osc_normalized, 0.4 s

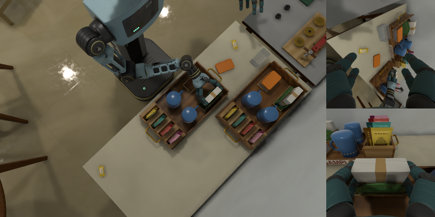R 563 43 866, 90 -1 -43, -1 -100 0, 95, tips 18 -55 132, 19 56 132, -19 55 132, -19 -55 132. L 399 462 994, 63 -32 -71, 67 -25 70, 95, tips 19 56 131, 19 -56 131, -19 -56 131, -19 55 131. Base. Camera 569 -303 2021, -11 10 -99, 70 71 -1

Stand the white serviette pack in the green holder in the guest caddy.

[-0.028, -0.002, 0.026, 0.000, 0.000, 0.000, -0.88, 0.000, -0.073, -0.008, 0.000, 0.092, -0.014, 0.000, 0.081, -0.008, 0.000, -0.083, -0.008, 0.189, 0.039, 0.106, -0.402, -0.152, 0.120, -1.00, 0.000, 0.035, 0.000, 0.000, -0.035, 0.000, 0.000, -0.034, 0.000, 0.000, 0.033, 0.000, 0.000, 0.000, 0.000]
